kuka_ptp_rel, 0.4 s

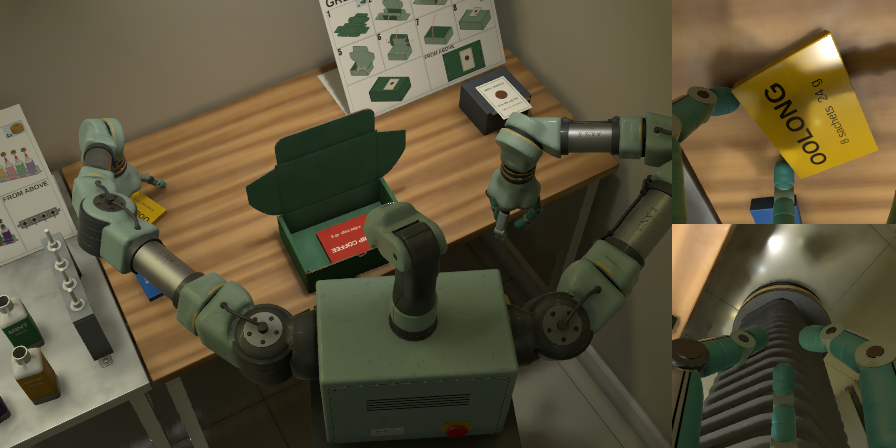R joints 118 51 -111 131 -105 96 18, 368 -220 950, 0 0 -100, -87 -50 0, 28, tips 0 -22 147, 19 11 147, -19 11 147. L joints 94 52 -117 48 -97 87 -73, 557 546 815, 0 0 -100, 75 -66 0, 109, tips 0 97 139, 39 -22 147, -39 -22 147. Torso joints 297. Base. Camera -592 95 2262, 60 1 -80, -5 -100 -4

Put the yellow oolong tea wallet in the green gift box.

R: GRIP(27.8)
L: GRIP(102.2)
L: SET_thumb({thumb_x 0.0, thumb_y -10.7, thumb_z 4.5})
